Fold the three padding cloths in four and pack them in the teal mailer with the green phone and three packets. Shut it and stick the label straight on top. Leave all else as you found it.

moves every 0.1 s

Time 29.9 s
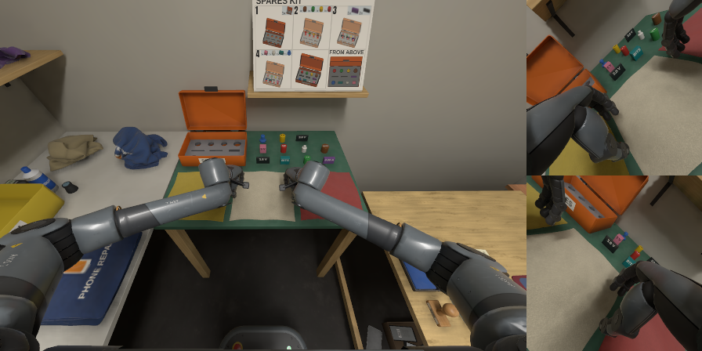C548 R527656367500600500482500598052t517513623i527581625m506581624r484581621e593601277 L475652366499600500482500402052t517487623i527419625m506419624r484418621e403590282 E500548

R494518506 L506519506
R496510504 L506519506
L506517506
L504510504e506503503
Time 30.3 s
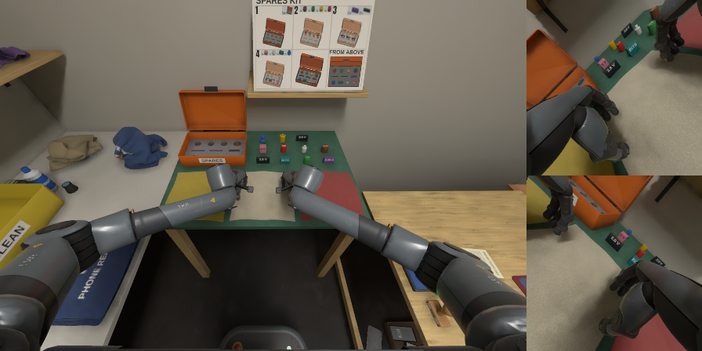C548 R525661369500600500483500598052t517513623i527581625m506581624r484581621e590602278 L477660368499600500482500402052t517487623i527419625m506419624r484418621e408593284 E500548

L501503501e501499502
L499500500
hold
R500501499 L500501499
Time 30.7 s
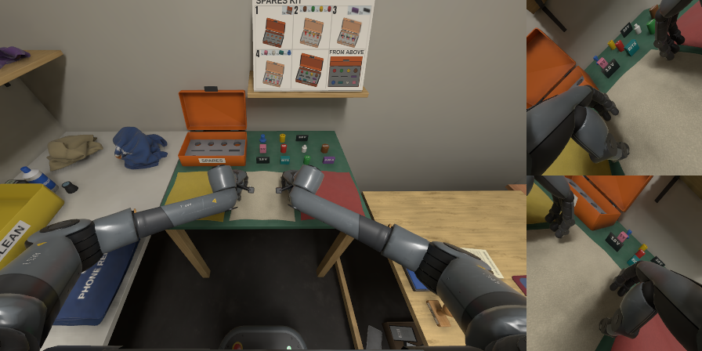C548 R525660369500600500483500598052t517513623i527581625m506581624r484581621e590603278 L478661369500600500482500402052t517487623i527419625m506419624r484418621e408593284 E500548

R500503500 L500503500501500499500
R500505500501500500500 L500505500
R500507500 L500506500501500500500
R500507499501500500500 L500506499501500500500
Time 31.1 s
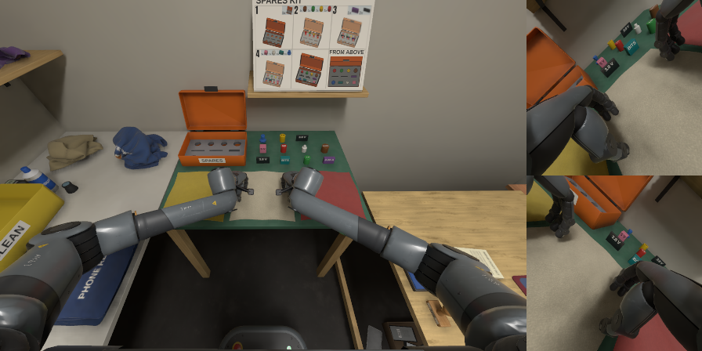C548 R525663369500600501483499598052t517513623i527581625m506581624r484581621e589603277 L478662369500600501482501402052t517487623i527419625m506419624r484418621e409594283 E500548

L500504499
L500501500501500500500
hold
R500500500
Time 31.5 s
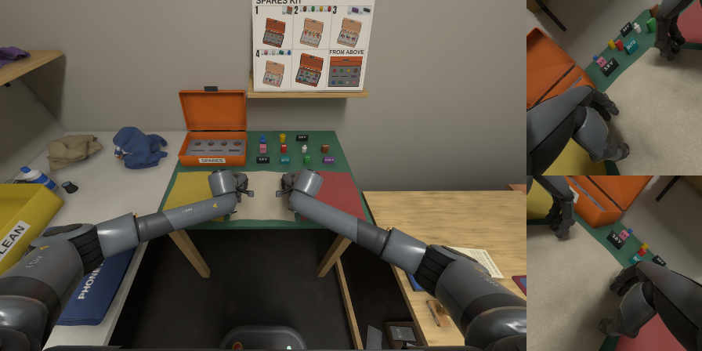C548 R525663368500600502483498598052t517513623i527581625m506581624r484581621e589604277 L478663369500600502482502402052t517487623i527419625m506419624r484418621e409595283 E500548

hold
R500502500 L500502500
R500503500 L500504500
R500503500
R500501500
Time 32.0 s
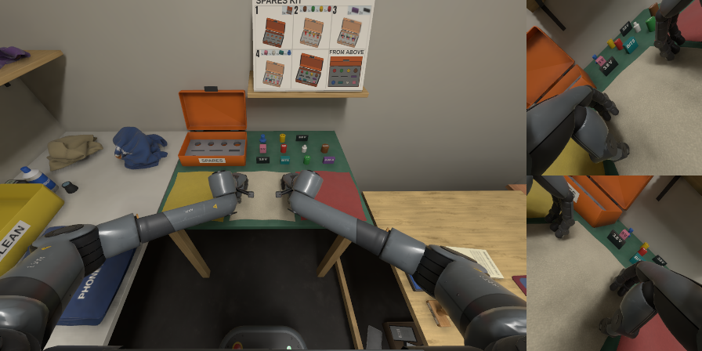C548 R525664369500600502483498598052t517513623i527581625m506581624r484581621e589604277 L478665369500600502482502402052t517487623i527419625m506419624r484418621e409595283 E500548

hold
hold
R500501500 L500501500
R500503500 L500502500
L500502499
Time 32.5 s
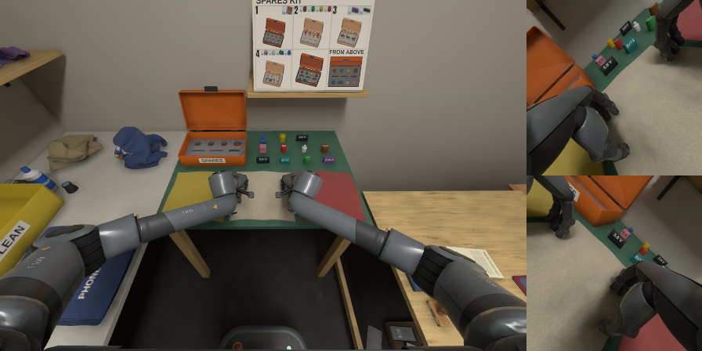C548 R525665369500600502482498598052t517513623i527581625m506581624r484581621e588604277 L478665369500600502482502402052t517487623i527419625m506419624r484418621e409596283 E500548

hold
L500500500
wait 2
R500501500 L500501500
hold
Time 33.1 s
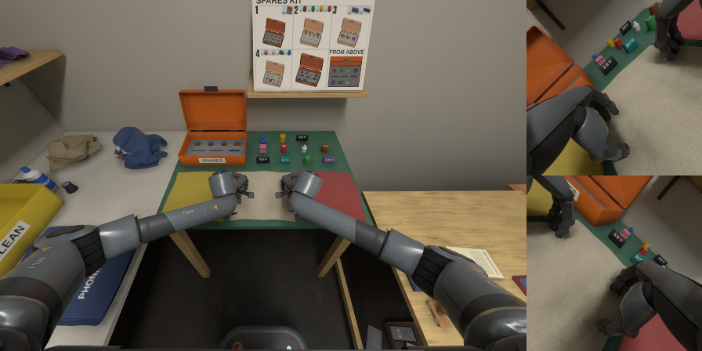C548 R525666369500600502483498598052t517513623i527581625m506581624r484581621e588604277 L478666369500600502482502402052t517487623i527419625m506419624r484418621e409596283 E500548

R500501500 L500501499
hold
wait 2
R500501499
hold
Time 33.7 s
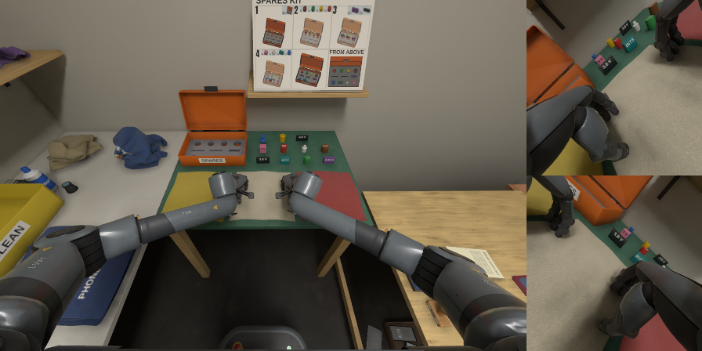C548 R525666368500600502483498598052t517513623i527581625m506581624r484581621e588604276 L478666369500600502482502402052t517487623i527419625m506419624r484418621e409596283 E500548

R500501500 Lt500501500
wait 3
R500501500
R500502500
hold
hold
L500501501
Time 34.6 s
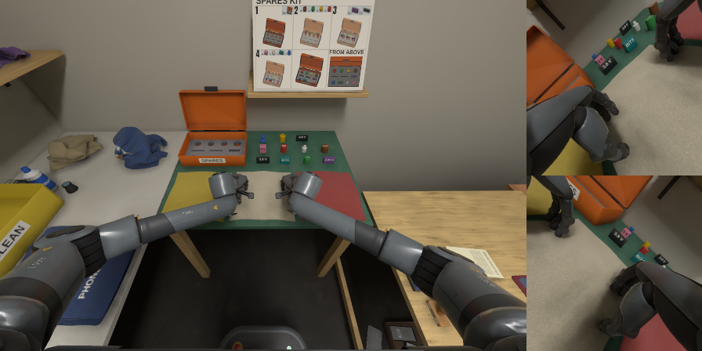C548 R525666369500600502483498598052t517512623i527581625m506581624r484581621e588605277 L478666369500600502482502402052t517488623i527419625m506419624r484418621e409596283 E500548

Rt500502500i500498500m500498500r500498500 L500502501t500498500i500502500m500502500r500502500
Rt500504500m500499500 Lt500495500m500501500
Rt501509500i500495500m500498500 L500502500t501490500i500505500m500502500r500502500
Rt501514499i500493500m500497500 Lt501486499i500506500m500503500
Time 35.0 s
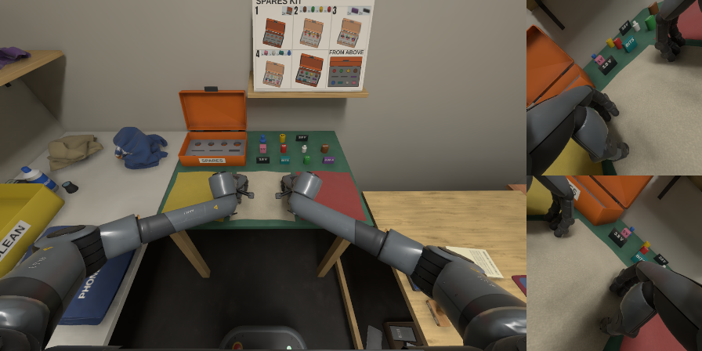C548 R525666369500600502483498598047t517516624i526577625m506579624r485579621e588605277 L478666369500600502482502402047t516485624i526423625m506421624r484420621e410596283 E500548

Ri500494499m500496499r500497500 Lt501486498i500506499m500504499r500503500
Rt501513498i499493499m500494499 Lt501486498i499507499m500505499
Rt500497500i500501500m500498500 Lt500503500i500500501m500502500
Rm500499501r500497500 Lt500506502i500498501m500501501r500503500
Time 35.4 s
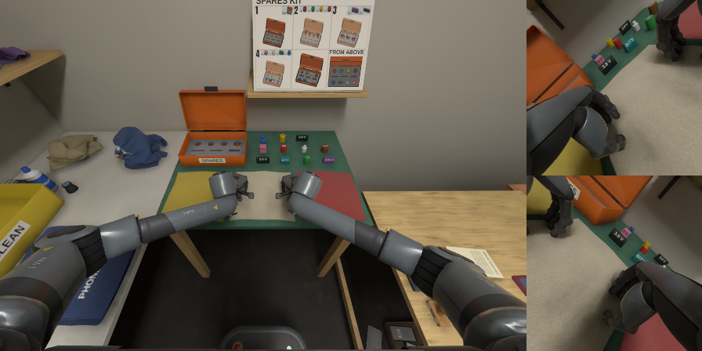C548 R525666369500600502483498598032t517525622i526572624m506575624r485577621e588605277 L478666369500600502482502402032t517475622i526427625m506425624r485423621e410596283 E500548

Rt499495501i500501501m500499501r500497500 Lt500505502i500499501m500501501r500503500
Rt500499501m500500501r500496500 Lt500502501i500503499m500500501r500504500
Rt500504500i500496500m500499500 Lt500496500i500505499m500501500
Rt499498501i500499500m500498500 Lt499503500i500501500m500502500
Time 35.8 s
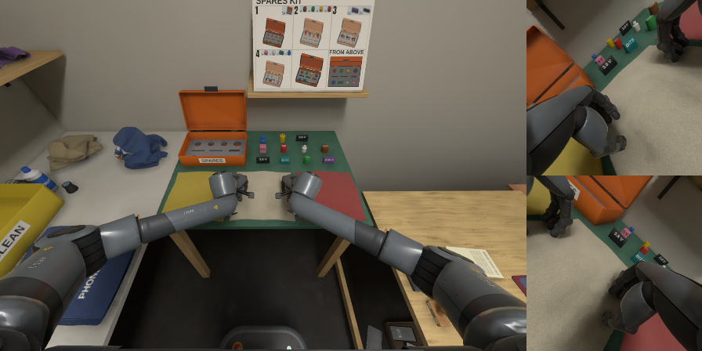C548 R525666369500600502483498598032t517524623i526571625m506574625r485573621e588605277 L478666369500600502482502402031t517475623i526430624m506426625r485427621e410596283 E500548

Rt499499501i500498500m500496500r500497500 Lt499501500i500501500m500503499r500503500
Rt499500500i500498499m500499499 Lt500499500m500501500
Rt500506499i500495499m500498499r500496500 Lt500494499i500503499m500501499r500504500
Rt501512497i499492498m500497499 Lt501487497i499507498m500503499r500503500
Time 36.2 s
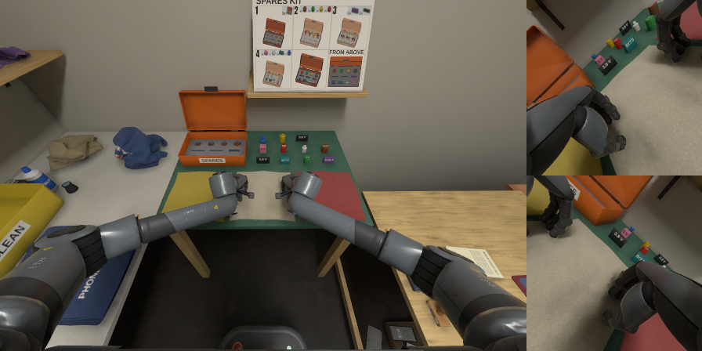C548 R525666369500600502483498598027t517526623i525568624m506571624r485569621e588605277 L478666369500600502482502402028t517474623i526431624m506428624r485430621e410596283 E500548

Rt502518495i499490498m500495499 Lt502480494i499511497m500506498
Rt501515496i499491498m500495499 Li499509498m500505499
Rt500507498i500495499 Lt501492498m500504500
Rt498486504i501508502m500500501 Lt498516505i501492503m500500502
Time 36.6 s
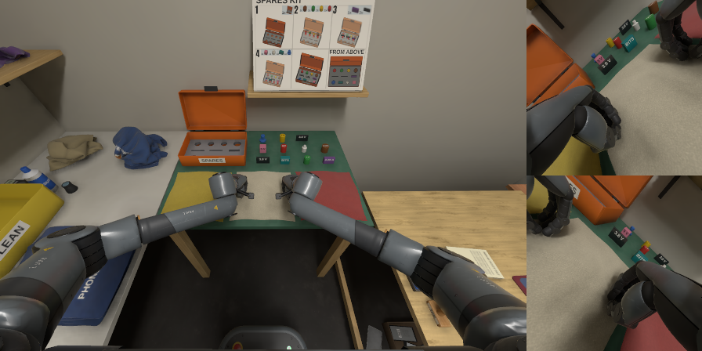C548 R525667369500600502483498598004t518542619i525558622m506566623r486568621e588605276 L478666369500600502482502402003t519456618i525441622m506434623r486432621e410596282 E500548

Rt499486505i501507503m500500502r500498500 Lt498516506i501493503r500502500
Rt499492503i500505502m500502501 Lt499511504m500498501
Rt500502500i500497500m500500499r500498500 Lt499506501m500502500r500502500
Rt500496501i500499500m500499500 Lt499505501
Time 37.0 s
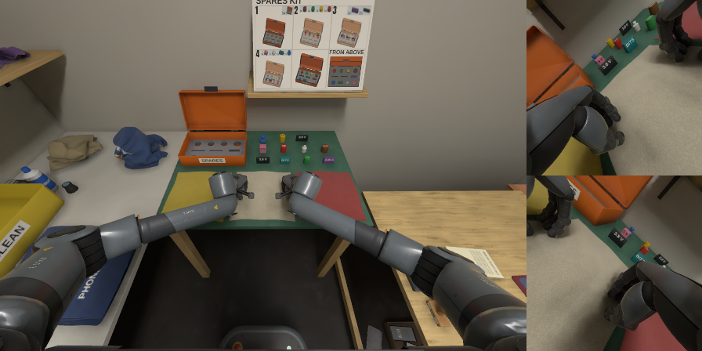C548 R525666369500600502483498598017t517532623i525564624m506567624r486566621e588605277 L478666369500600502482502402019t517469623i525434625m506433625r486434621e410596283 E500548

Rt500495501i500501500 Lt499506501
Rt500494501 Lt499506501
Rm500499500
Rt499497501i500499500m500498500r500498500 Lt500503501i500502500m500502500r500502500
Rt500501500i500498500m500499500 Lt500498500m500501500
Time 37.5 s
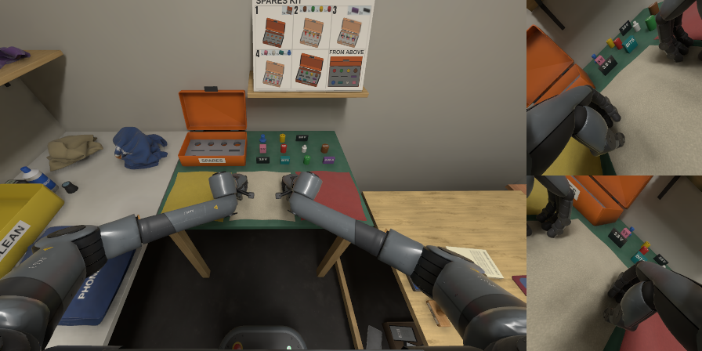C548 R525666369500600502483498598019t517530623i525565625m506565625r486565621e588605277 L478666369500600502482502402019t517470623i525434625m506435624r486434621e410596283 E500548

Rt500506499i500496499m500498499 Lt501493499i500504499m500502500
Rt501510498i500494499m500498499 Lt501489497i499506498m500503499
Rm500498499r500498500 Lt501491498r500502500
Rt501510497i500495498m500497499 Lt501491498i500505499m500503499
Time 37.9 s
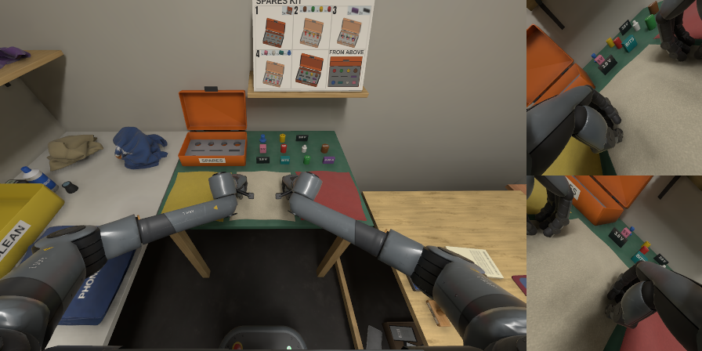C548 R525667369500600502483498598007t518538622i525560624m506563624r486564621e588605277 L478666369500600502482502402006t518462621i525440623m506438624r486436621e410596283 E500548

Ri500496499m500497500 Lt500495499
Rt500504499r500498500 Lt500494498i500503499m500502499r500502500
Rt500504499i500497500m500498500 Lt500495498i500504499m500503499
Rt499490503i500505502m500502501 Lt499510503i500496502m500500501
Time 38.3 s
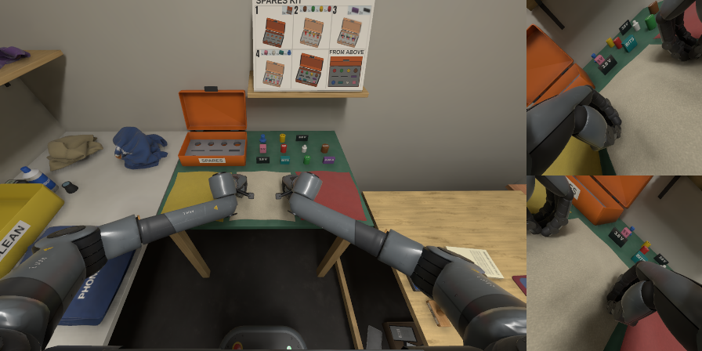C548 R525667369500600502483498598000t518543620i524556623m506560624r486561621e588605276 L478666369500600502482502402000t518456620i524444622m506441623r486439621e410596283 E500548

Rt499496502i500502501m500500501 Lt499507503i500496502m500498502
Rt499493503i500502501r500498500 Lt500503502i500498501m500498501r500502500
Rt500498501m500499500 Lt500504502i500498501
Rt500504499i500496499m500498499 Lt500498500i500503500m500502500
Rt501509497i499494498m500497499 Lt501494497i500506498m500504499
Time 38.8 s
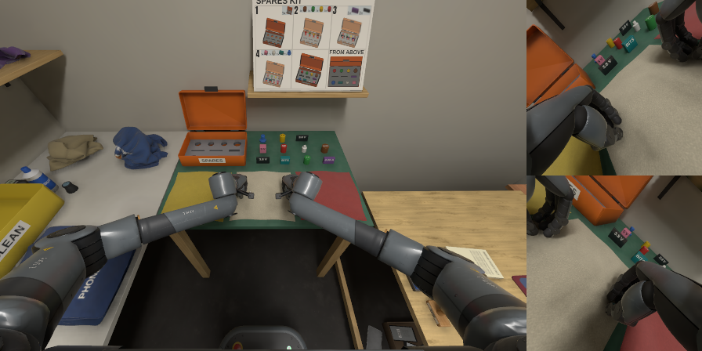C548 R525667369500600502483498598004t517538623i525558624m506560624r486559621e588605277 L478666369500600502482502402005t517461623i525440625m506440624r486441621e410596283 E500548

Rm500497499r500498500 Lt501490496i499508497m500505499r500502500
Rt501509496i500495498m500497499 Lt501490497i500506498
Rt501507497 Lt501492497i500505498m500503499
Rt500492502i500504501m500502501 Lt499508503i500497501m500499501
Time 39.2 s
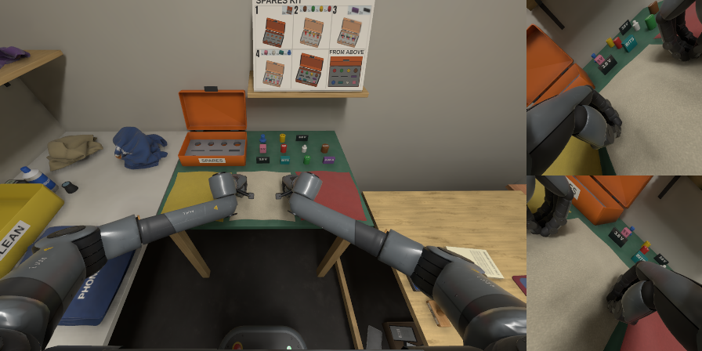C548 R525667369500600502483498598000t517545620i524555623m506557623r487557621e588605276 L478666369500600502482502402000t517455621i524445623m506444623r487443621e410596282 E500548

Rt500494502i500502501m500502501 Lt500506502
Rt500495502 Lt500505502i500498501
Rt500504499i500498499m500499499 Lt500504502i500497501m500499501
Rt501510497i500494498m500497499 Lt500499500i500501500m500501500
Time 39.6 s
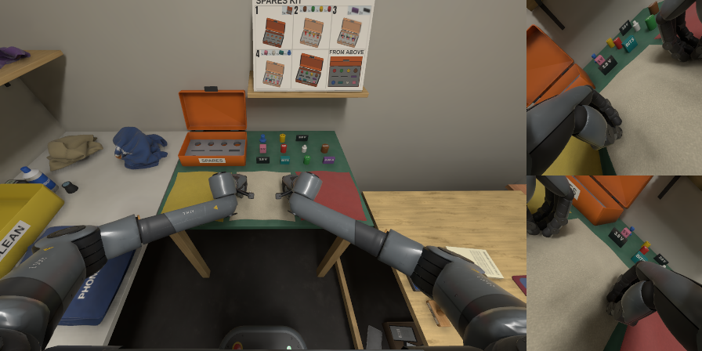C548 R525667369500600502483498598000t517542622i524556623m506558623r487557621e588605276 L478666369500600502482502402001t517459622i525442624m506443624r487443621e410596283 E500548

Rt502518493i499490496m500495498r500497500 Lt501491497i500506498m500503499r500504500
Rt503519491i499489496m500495498 Lt502481491i499512495m500507497r500505500
Rt500493503i500502502m500501502 Lt503478489i499513494m500507496
Rt500495503i500499501m500499502r500496500 Lt503481491i499512495m500505497
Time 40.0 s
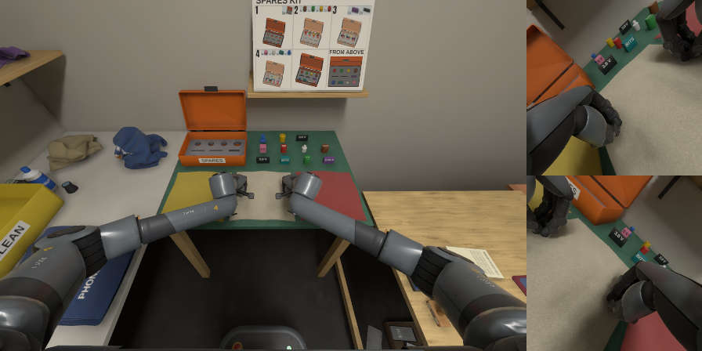C548 R525667369500600502483498598000t517544622i524555624m506556624r487554621e588605276 L478666369500600502482502402000t517453620i524445623m506447623r487447621e410596283 E500548

Rt500496503i500498501m500498502 Lt500508504i500497502m500499502r500502500
Rt500500501i500496500m500496500 Lt500505504i500500502m500501502r500501500
Rt501506498i500495498m500498499 Li500501501m500502501
Rt502517493i499489495m500495497 Li500504500m500503500
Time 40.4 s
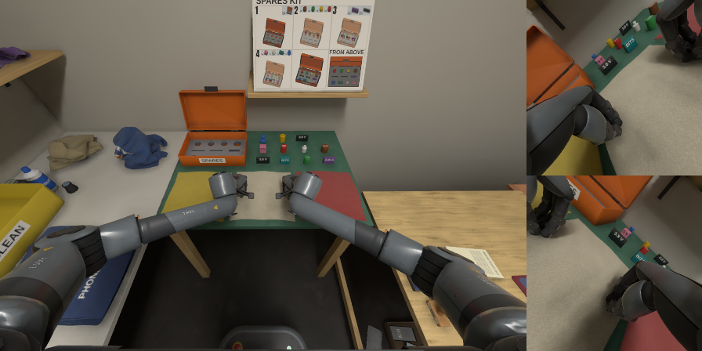C548 R525667369500600502483498598000t517543623i524553624m506553624r487551621e588605277 L478666369500600503482503402000t517457623i524444625m506447625r487448621e410596283 E500548

Rt504527487i499484493m500492496 Lt501494498i500505498m500503499
Lt502483493i499511496m500506497
Lt504476489i499515494m500508496
Lt504474487i499516493m500509496
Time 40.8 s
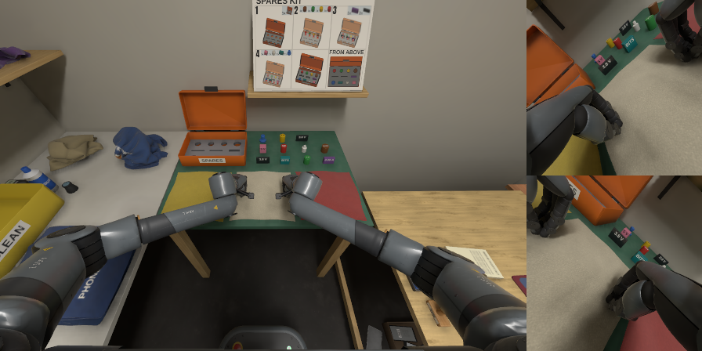C548 R525667369500600502483498598000t515546622i524553624m506552624r487551621e588605277 L478666369500600502482502402000t516454623i524446625m506448624r487448621e410596283 E500548

Rt505523489i499485493 Lm500508496
Lt504479490i499514494m500507496
hold
R500500500 L500500500
Rt505522489 Lm500508496
Rt503514493i499490496m500495498 Lt504478489
Rt502506497i500495498m500498499 Lt504479490
R499497500500501500500t501498500i500499500m500501500 L501498500500499500500t503487494i499509496m500505498
R497490501501503500500i500501500 L502492501500497500500t502494497i500505498m500503499
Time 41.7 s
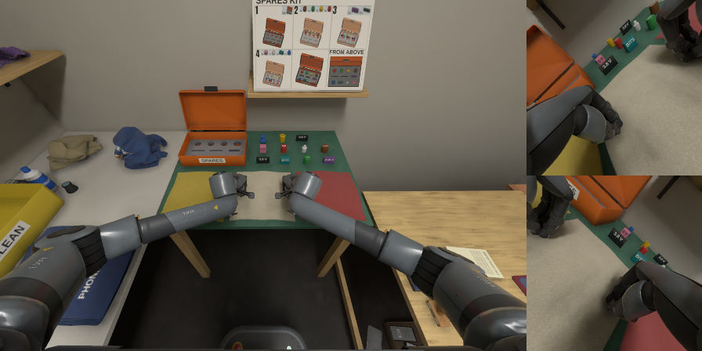C548 R525666369500600502484498599000t516544622i524554625m506553624r487551621e588605276 L478665369500600502483502401000t516454622i524446625m506448625r487448621e410596282 E500548

R497488501501503500500t500495500i500503501m500504501r500504501 L503490501500497500500t501499499i500501500m500498501r500496501
R498493500t499476504i502522504m500519505r498520504 L502494500500498500500t499521503i502480504m500482504r499483504
R499498500500501500500t499455502i504540502m500539504r496543503 Lt499541503i504458502m500454503r497461504
Rt501449498i504546497m500547500r496546500 Lt500552500i504457499m500453500r495450498
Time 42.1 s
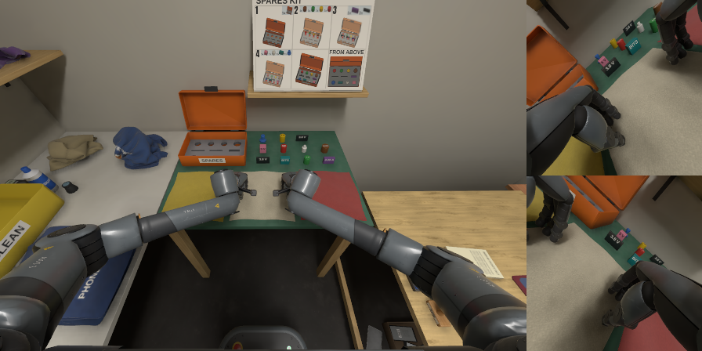C548 R524663369500600503486497599053t515513626i527583629m506581630r484581626e587605277 L479663369500600502486502401047t515481626i527417628m506418630r485421626e410596283 E500548

Lt501540497i503471496
Ri502516496m500517496 Lt501524495i502483495m500485496
Rm500507497r499508497 Lm500492497
Lt500504499
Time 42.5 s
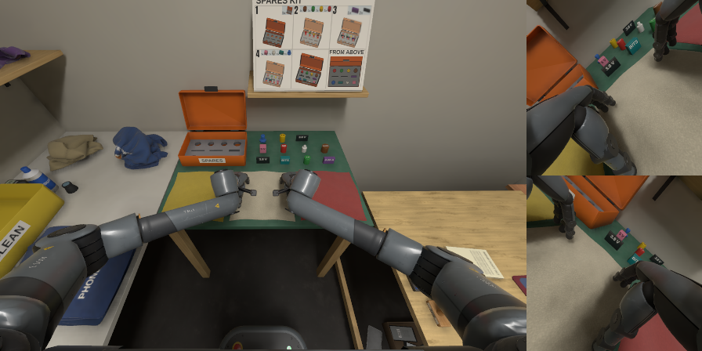C548 R524663369500600503486497599096t516487622i529606623m506607625r482605622e587605277 L479663369500600502486502401096t516513622i529394623m506394625r482393621e410596283 E500548

Li500499500
Rt501501500m500500499 Lm500499500
Rm500499500 Lt501499500m500501500
Lm500501500
